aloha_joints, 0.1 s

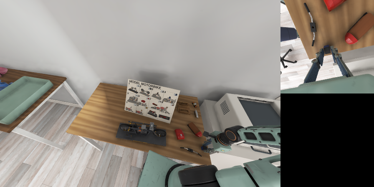R joints 60 51 27 128 -80 21 -65, 318 -196 42, 0 1 -100, 98 20 0, 29. Torso joints 452. Base. Camera -8 165 805, 60 25 -76, 38 -92 0
[1.041, 0.897, 0.469, 2.239, -1.388, 0.362, -1.131, 0.21, 0.452, 0.000, 0.000, 0.000]

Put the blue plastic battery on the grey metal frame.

[1.039, 0.898, 0.465, 2.239, -1.393, 0.360, -1.127, 0.07, 0.452, 0.000, 0.000, 0.000]
